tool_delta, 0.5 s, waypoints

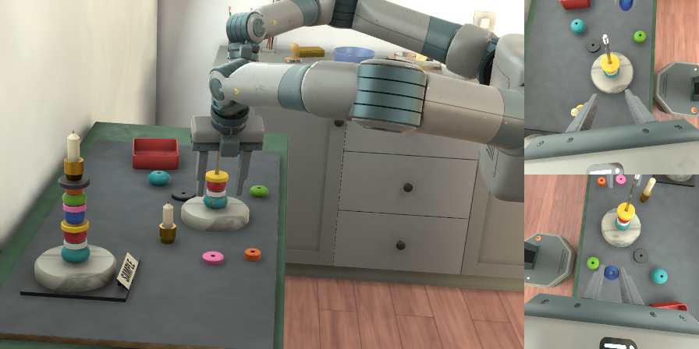R -22 625 1817, -4 92 -39, -100 0 9, 33. L -45 630 1569, -8 92 38, 98 0 19, 64. Camera 743, 2 36 93, 100 -6 0

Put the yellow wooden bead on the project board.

R436496564500500500494 L579507529500500500500
